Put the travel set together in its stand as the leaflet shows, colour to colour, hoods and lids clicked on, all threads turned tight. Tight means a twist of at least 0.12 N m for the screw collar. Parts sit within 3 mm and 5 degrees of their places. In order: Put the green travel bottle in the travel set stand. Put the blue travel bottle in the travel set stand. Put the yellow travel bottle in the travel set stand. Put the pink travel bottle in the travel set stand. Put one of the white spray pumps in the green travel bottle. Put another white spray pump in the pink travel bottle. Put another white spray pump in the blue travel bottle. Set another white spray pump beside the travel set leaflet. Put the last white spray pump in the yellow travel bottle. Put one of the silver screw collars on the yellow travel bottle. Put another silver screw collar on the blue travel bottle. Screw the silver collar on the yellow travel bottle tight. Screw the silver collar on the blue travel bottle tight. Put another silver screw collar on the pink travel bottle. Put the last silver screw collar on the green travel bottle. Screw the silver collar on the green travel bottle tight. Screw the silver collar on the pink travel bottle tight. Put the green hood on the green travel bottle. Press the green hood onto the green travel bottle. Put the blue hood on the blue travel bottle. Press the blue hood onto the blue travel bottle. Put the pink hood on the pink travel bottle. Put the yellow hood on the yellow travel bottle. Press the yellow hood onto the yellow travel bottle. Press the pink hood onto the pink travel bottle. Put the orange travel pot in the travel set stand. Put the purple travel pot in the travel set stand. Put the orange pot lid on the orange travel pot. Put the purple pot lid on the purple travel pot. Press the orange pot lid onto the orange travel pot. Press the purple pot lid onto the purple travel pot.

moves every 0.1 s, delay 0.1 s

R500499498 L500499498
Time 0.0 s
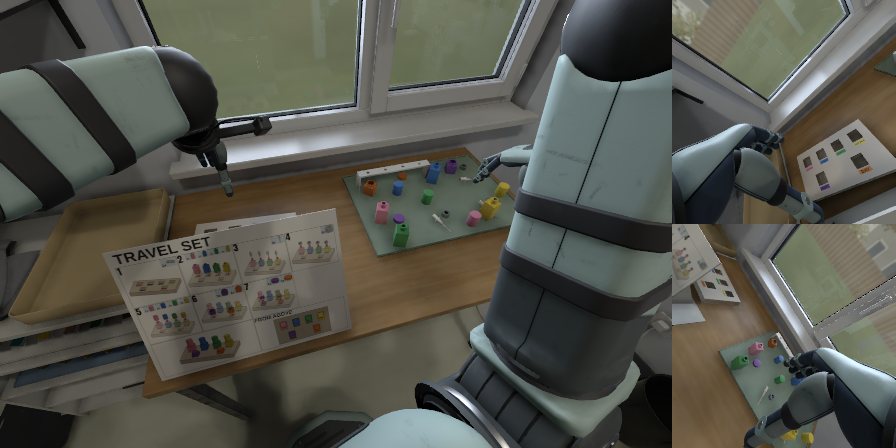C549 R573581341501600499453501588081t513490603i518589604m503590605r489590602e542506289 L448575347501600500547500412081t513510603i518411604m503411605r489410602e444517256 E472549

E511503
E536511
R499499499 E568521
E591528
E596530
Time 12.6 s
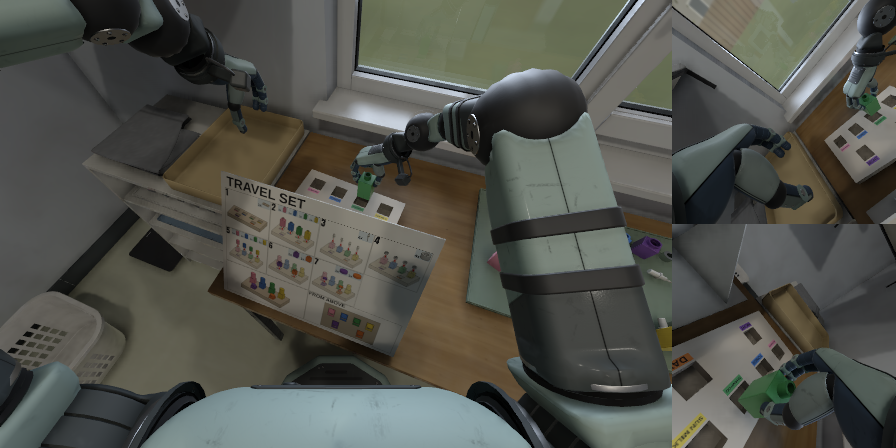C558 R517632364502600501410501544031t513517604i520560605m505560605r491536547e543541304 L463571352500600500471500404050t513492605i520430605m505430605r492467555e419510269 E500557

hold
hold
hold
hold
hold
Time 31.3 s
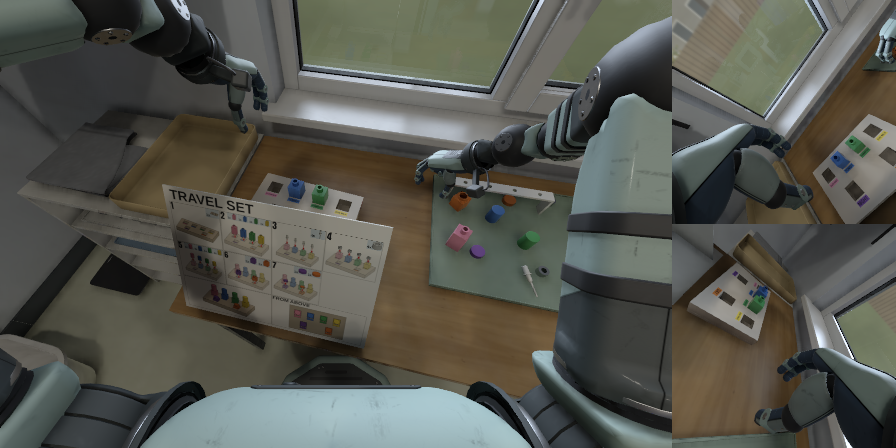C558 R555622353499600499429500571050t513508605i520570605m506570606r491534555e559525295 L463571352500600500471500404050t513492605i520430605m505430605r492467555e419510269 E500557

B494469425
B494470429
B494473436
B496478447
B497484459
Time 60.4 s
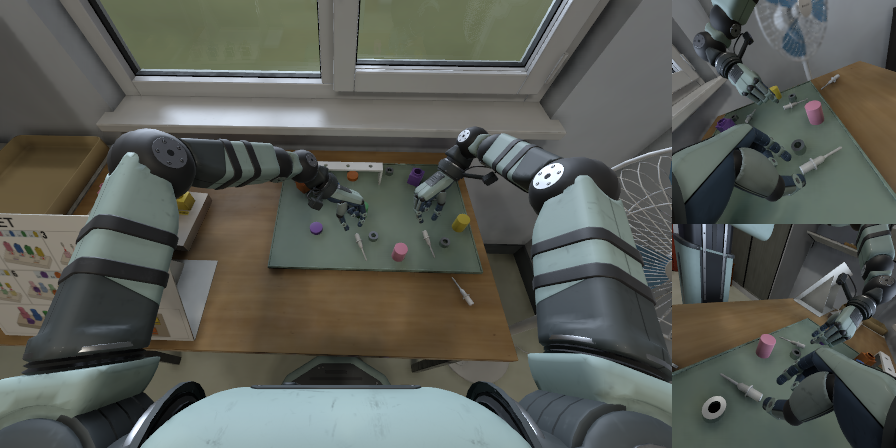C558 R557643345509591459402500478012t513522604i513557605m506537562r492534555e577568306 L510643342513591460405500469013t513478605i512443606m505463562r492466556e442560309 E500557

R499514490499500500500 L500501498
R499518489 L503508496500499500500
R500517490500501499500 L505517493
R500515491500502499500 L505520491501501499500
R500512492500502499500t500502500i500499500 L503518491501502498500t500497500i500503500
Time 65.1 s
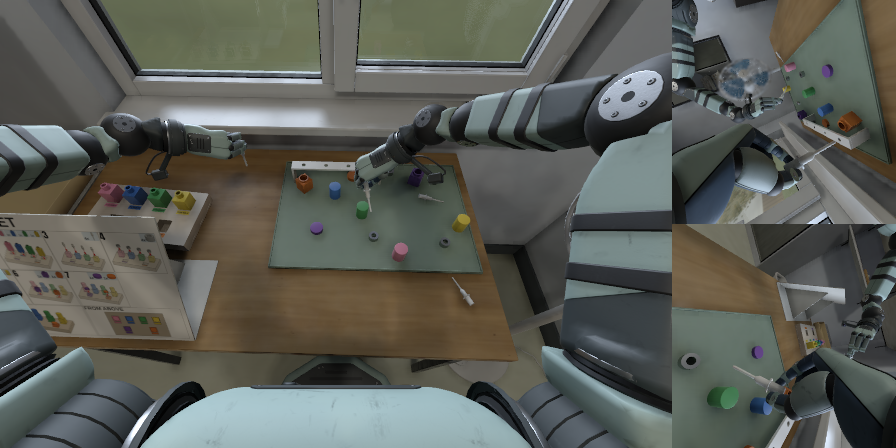C558 R516621354491596526405500469002t513530604i513550605m506537558r492535550e568533299 L445601368531553579407500537002t513471604i513451606m505463556r492465550e400537284 E500557

B500512500
B500522499
B499530499
B499538500
B499545500
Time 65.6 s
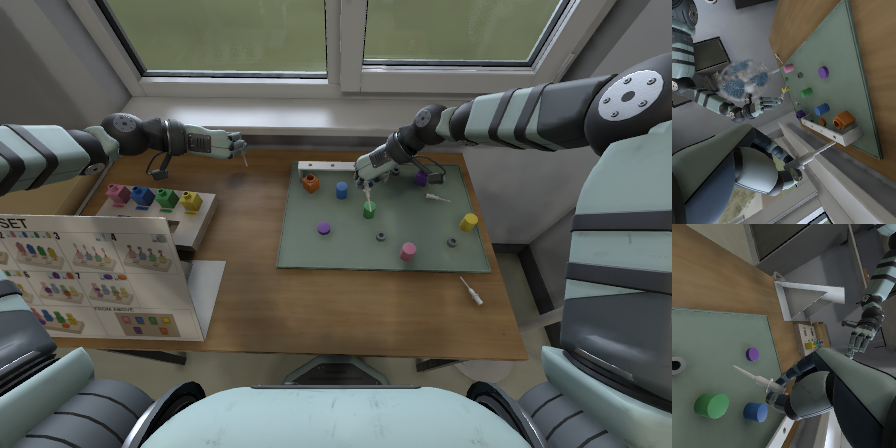C558 R516621354491596526405500469002t513530604i513550605m506537558r492535550e567533298 L444601368531553579407500536002t513471604i513451606m505463556r492465550e399537284 E500557

R499499498 B500551499
B499556499
B499561499
B499564499
B500566499
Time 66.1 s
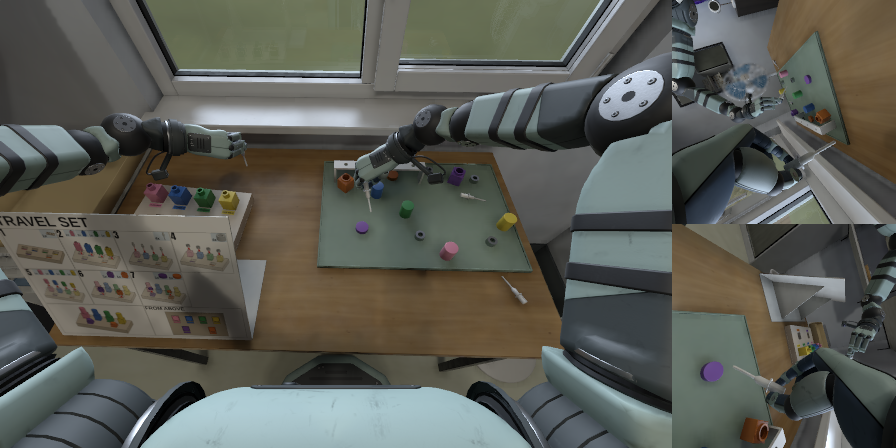C558 R516621354491596526405500469002t513530604i513550605m506537558r492535550e567533298 L445601368531553579407500536002t513471604i513451606m505463556r492465550e400537284 E500557

B499566500
B499566500
B499564499
B499561499
B499557499
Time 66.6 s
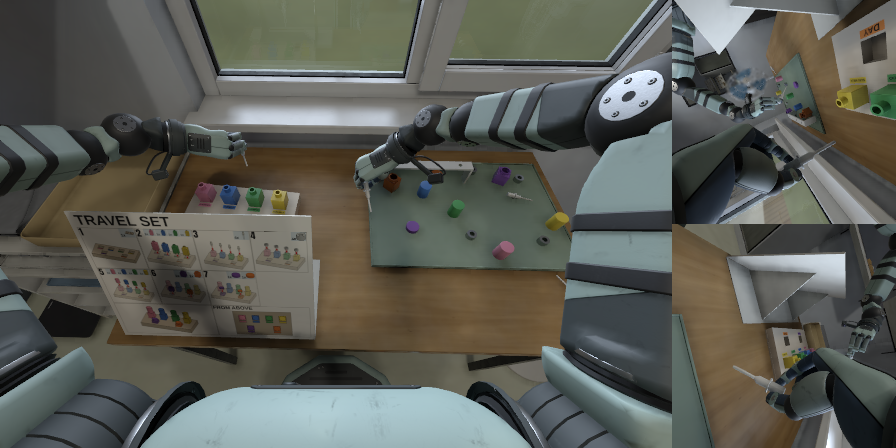C558 R517621354492596526405500469002t513530604i513550605m506537558r492535550e568533299 L445601368531553579407500537002t513471604i513451606m505463556r492465550e401537284 E500557

B499552500
B500546499
B500538499
B500531499
B499522500
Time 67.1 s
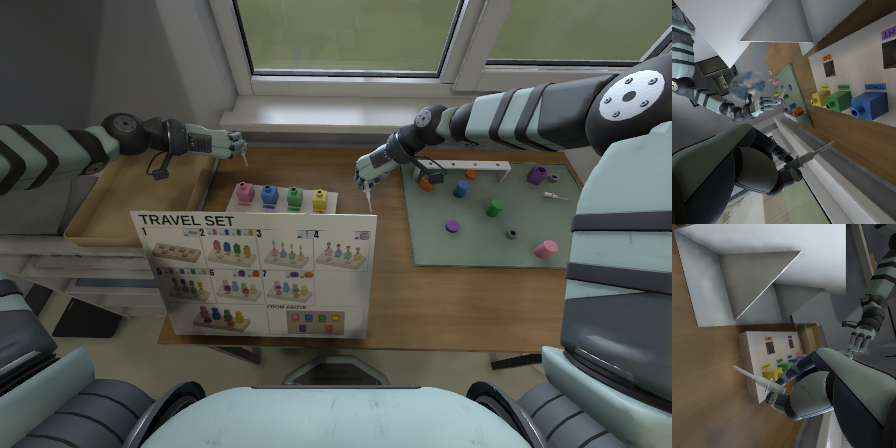C558 R517621354492596526405500469002t513530604i513550605m506537558r492535550e569533299 L445601368531553579407500537002t513471604i513451606m505463556r492465550e402537284 E500557

B499514500
hold
hold
hold
hold
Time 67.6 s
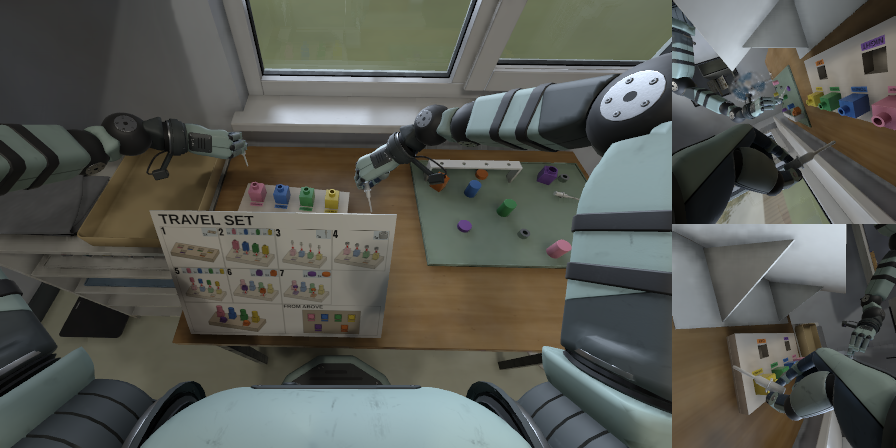C558 R517621354492596526405500469002t513530604i513550605m506537558r492535550e569533299 L445601368531553579407500537002t513471604i513451606m505463556r492465550e401537284 E500557

hold
hold
hold
hold
R499499499501500501500 L501501499
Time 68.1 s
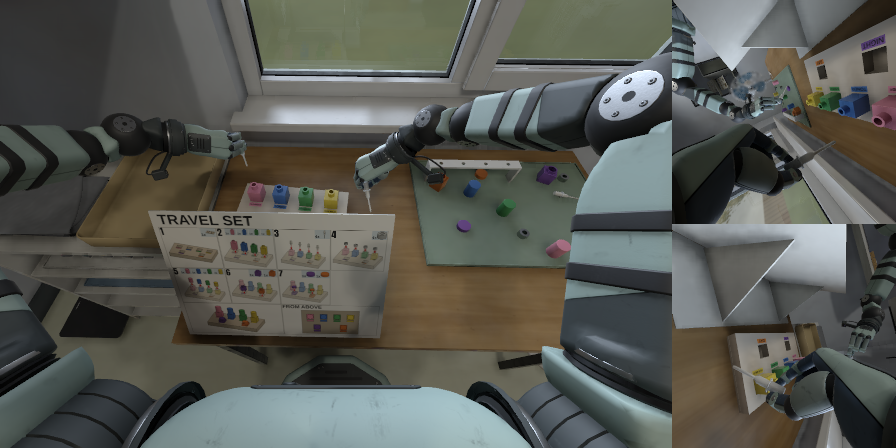C558 R516621354492596526405500469002t513530604i513550605m506537558r492535550e568533299 L445601368531553579407500536002t513471604i513451606m505463556r492465550e401537284 E500557

R489496502506499502500 L498509498
R476493504513498505500 L495519497
R463490507520497507500 L493527497
R454488509525497509500 L493530498
R449487511528496510500 L496527498
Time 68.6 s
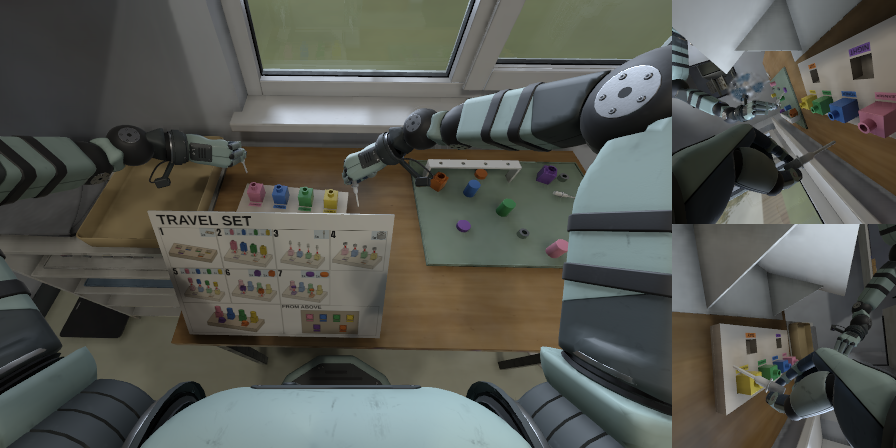C558 R507619356485590541406499467002t513530604i513550605m506537558r492535550e565532298 L443608368531553579407500536002t513471604i513451606m505463556r492465550e400542286 E500557

R449487512528496511500 L499521498
R453491511527496510500 L501511498
R460496509523497509500 L502503499t500496499i501506498m500500501
R475506505514498506500
R491515502t501505499m500500499
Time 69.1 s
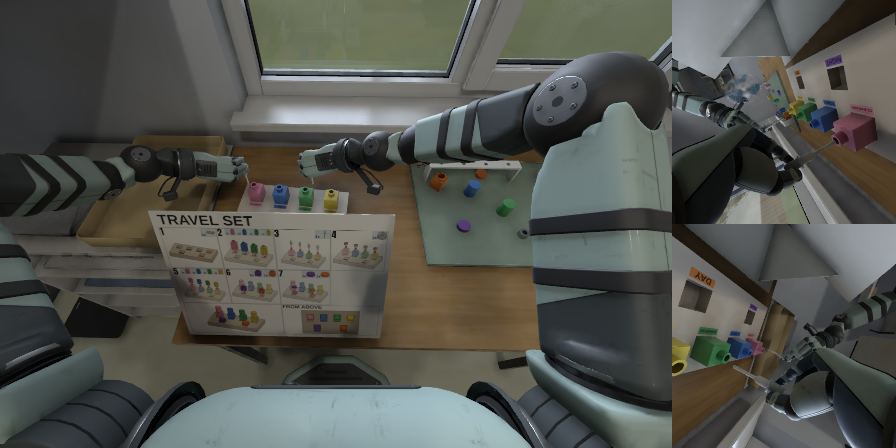C558 R481613363468558575408500460002t513530604i513550605m506537558r492535550e554536302 L442618368531553579407500537002t513471604i513451606m505463557r492465550e400547288 E500557

R500512500502500501500t501504499
R501505499
Rt501503499
hold
hold
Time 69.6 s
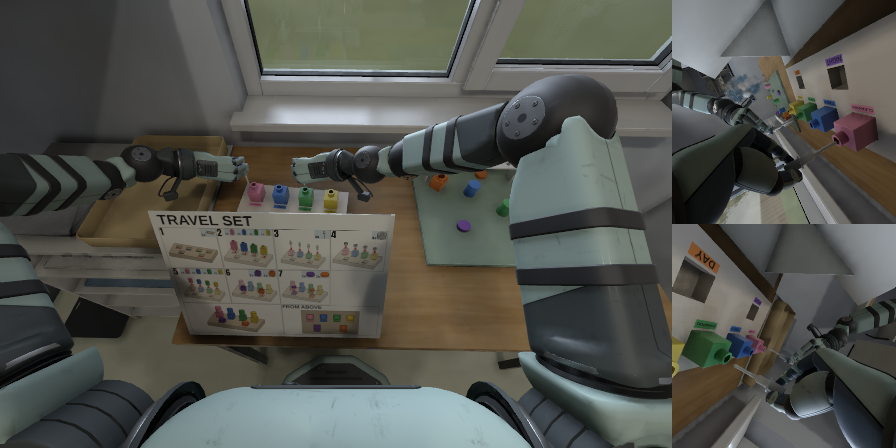C558 R478618364466553578408500460001t514530604i513550605m506537557r492535550e553541304 L442618368531553579407500537002t512472605i513452605m505463557r492465550e400547288 E500557

hold
hold
hold
R502499499
hold
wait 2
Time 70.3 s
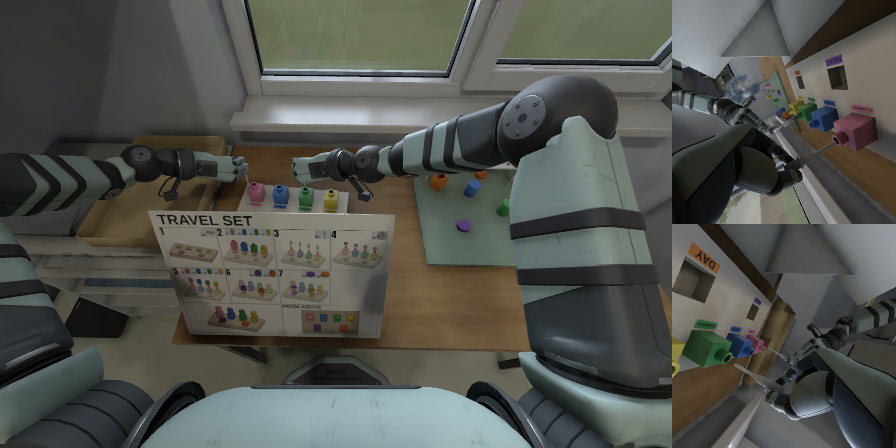C558 R479618364466553578408500460001t514530604i513550605m506537557r492535550e553541304 L442618368531553579407500537002t512472605i513452605m505463557r492465550e400547288 E500557

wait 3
R500502497500500496500 L503501500503500497500
R499506496499500493500 L505503501505500494500
R498508497t499503499e494502501 L504506501504500495500
R499508498500500498500e499507503 L502507500t501495499i501504499
R502508499 L503506499
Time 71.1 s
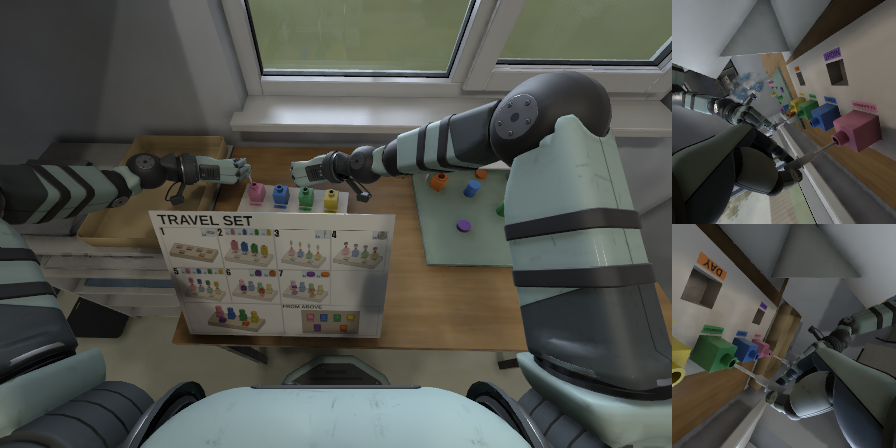C558 R478621363469555577409505460002t513530604i513550605m506537557r492535550e551540304 L443620369534547581407504537002t512472605i513452605m505463557r492465550e399552289 E500557

R502507499 L502506499500500500500
R502504499
hold
L501499498
hold
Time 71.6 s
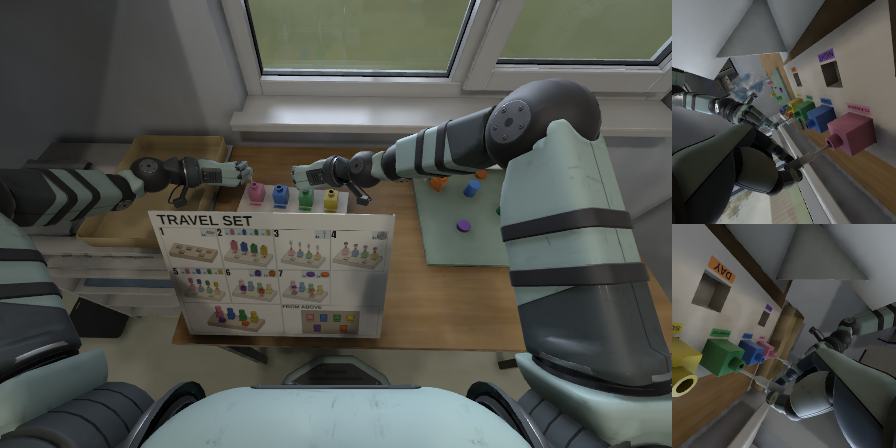C558 R478623363469555577409506460002t513530604i513550605m506537557r492535550e551542304 L443622368534547581407504537002t513471605i514451606m505463557r492465550e399554290 E500557

R501500499 L501500499
R501507499 L501508499
R501516499 L501516499
R501521499 L501520499
R501520499i500498500 L501519499t501496499i500503499
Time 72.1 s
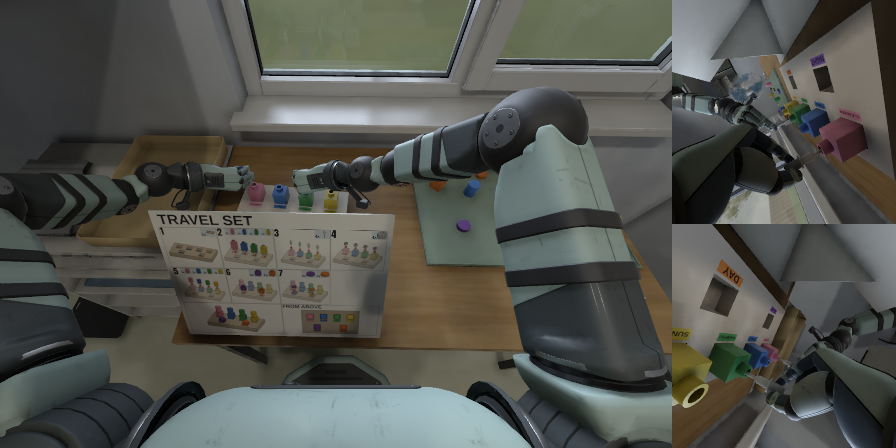C558 R478628363469555577409506460002t513530604i513550605m506537557r492535550e550545306 L443626369534547581407504537002t513471605i514451606m505463557r492465550e399557291 E500557

R501516499t500501500i500499500 L501515499t500499500i500501500
R501511498t500499500i500500499 L501511498t500501500i500499500
R501506498i500500499 L501505498
Rt500499500i500501500 Lt500501500i500499500
Rt500499500i500502501 Lt500501500i500499500
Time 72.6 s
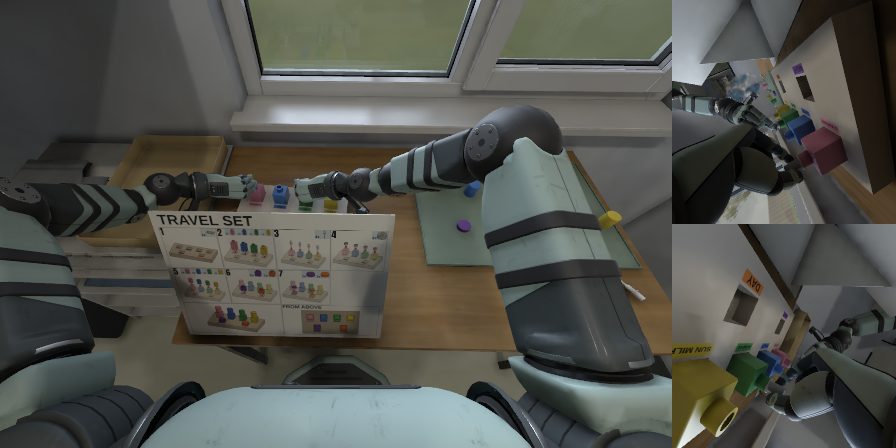C558 R478634363469555577409506460003t513528604i513551604m506537557r492535550e549551307 L443633368534547581407504537004t512473605i514450606m505463557r492465550e400563293 E500557

Rt500497500i500504500 L501499499t500503500i500497500
Rt500495500m500500501r500500501 Lt500506500i499494500m500500501r500500501
R501496499t500495500m500499503r500499503 L501497499t500505500m500500502r500501503
R501485499i499502500m500499504r500499504 L501486499t500503500r500501504
R503470498499502500500i499502501 L502473498499498500500m500500502
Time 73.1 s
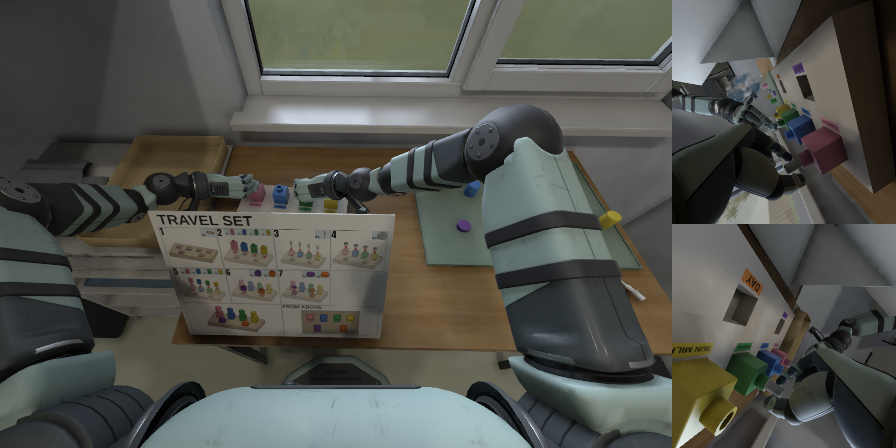C558 R478633363469555577409506460010t513524604i513555604m506537559r492534552e549550307 L443632368534547581407504537012t512478605i513444606m505463559r492466552e400563293 E500557

R510456495495510500500r500500502 L505463497493492500500m500500502r500500502
R518447491490519501500m499500502e512448477 L507459495485484499500e500452484
R524441489486525501500r500500501e512444468 L510457494480479499500m500500502r500500501e503449481
R526440489484528501500e509445462 L510459493478476499500
R527440489484529501500e505451458 L511462494478476500500
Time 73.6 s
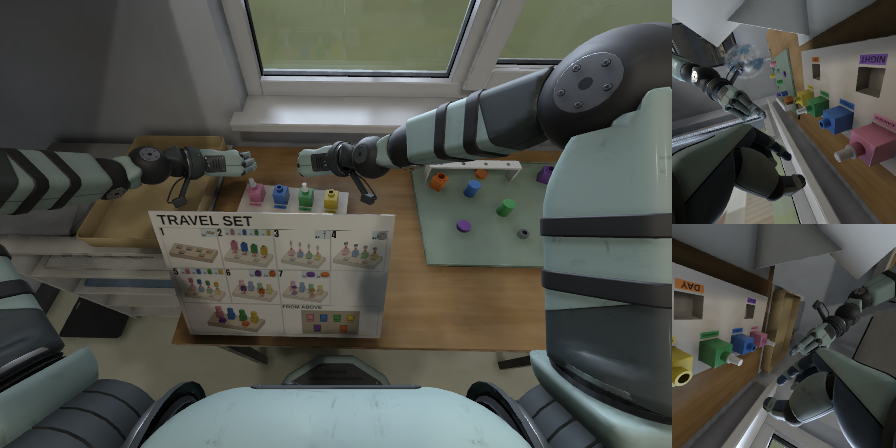C558 R487609360491567574401501486011t513523604i512557606m505536562r492534555e553528297 L445614367516564575401511512013t512478605i513443606m505463561r492466555e400542286 E500557

R529442490484530501500e504458457 L513466493478476499500
R535449489483530501500 L518474490478476495500
R542457487483531503500 L523483486479475492500
R550470484485531506500 L527491482480475490500
R555481482486531509500 L530496480481476489500
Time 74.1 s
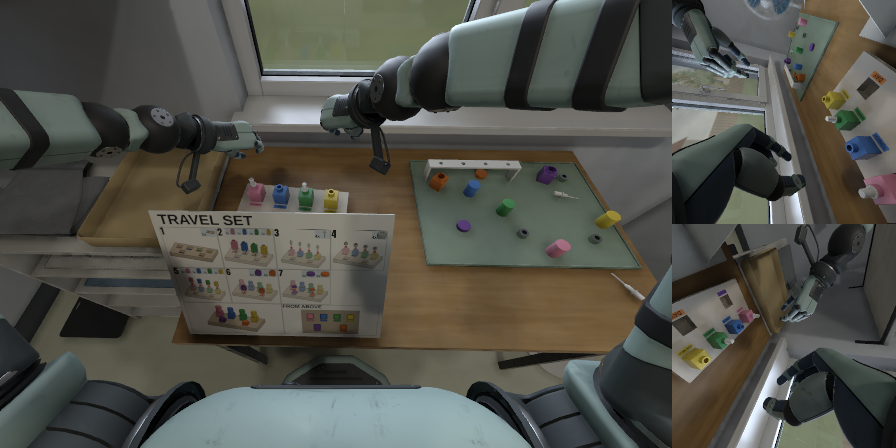C557 R506584354522585547408503539011t513523604i512557606m505536562r492534555e557507276 L453601362496588547408515464013t512479605i513443606m505463562r492466555e409523278 E500557

R558491482487529510500 L528498481484479489500
R557497483489526509500 L522499485488483490500
R547500486491521507500 L512499491494490494500
R533500489493516505500 L504499496498496498500
R517499493496509503500
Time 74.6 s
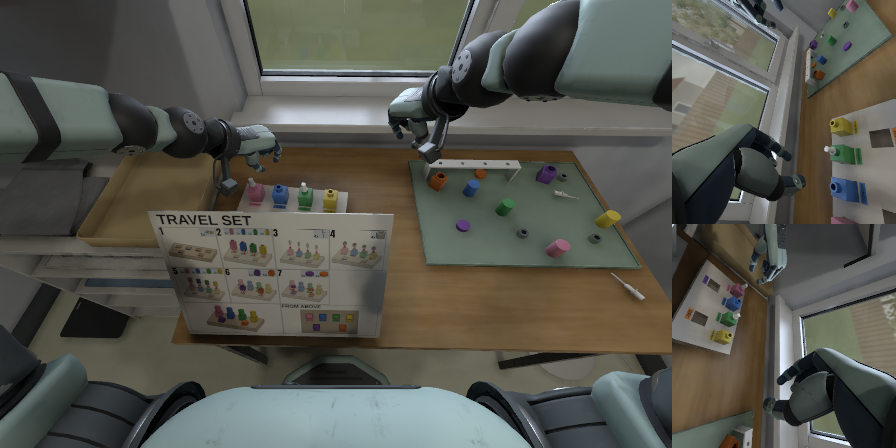C557 R533581346524596518435502576011t513523604i512557606m505536562r492534555e571504264 L464601354500596526425517436013t512479605i513443606m505463562r492466555e414517277 E500557

R506499497
hold
L500500499
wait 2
R499499499
hold
